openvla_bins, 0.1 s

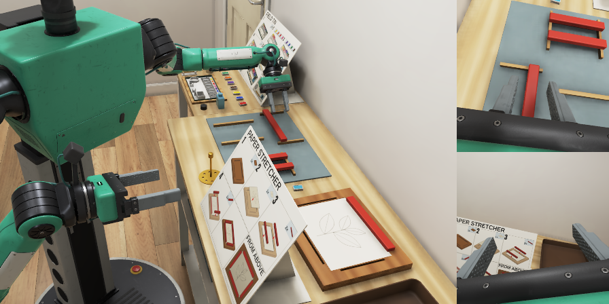R -117 58 850, 90 -17 39, 42 23 -87, 110. L 188 -157 1750, 17 97 -16, -97 14 -20, 42. Base. Camera 968, 2 -83 -56

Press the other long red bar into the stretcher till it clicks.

128 128 128 128 128 128 255 126 126 131 128 128 128 97 128 128 128
